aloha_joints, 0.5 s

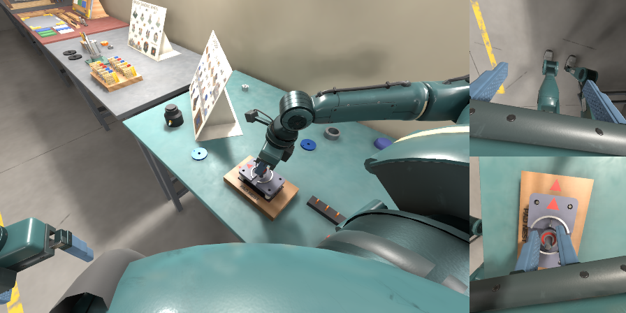R joints 80 79 -96 131 73 -66 19, 359 -277 102, 20 14 -97, 58 -81 0, 24. L joints 102 58 -107 135 -90 81 -104, 318 200 154, -1 0 -100, 0 -100 0, 110. Torso joints 462. Base. Head -30 48. Camera 98 -39 528, 58 -33 -74, -50 -87 0
[1.786, 1.014, -1.871, 2.353, -1.565, 1.412, -1.820, 1.00, 1.392, 1.385, -1.668, 2.294, 1.277, -1.157, 0.335, 0.22, 0.462, 0.000, 0.000, 0.000, -0.524, 0.838]

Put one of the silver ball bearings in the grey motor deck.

[1.786, 1.014, -1.871, 2.353, -1.565, 1.412, -1.820, 1.00, 1.345, 1.370, -1.693, 2.273, 1.222, -1.108, 0.337, 0.00, 0.462, 0.000, 0.000, 0.000, -0.523, 0.838]
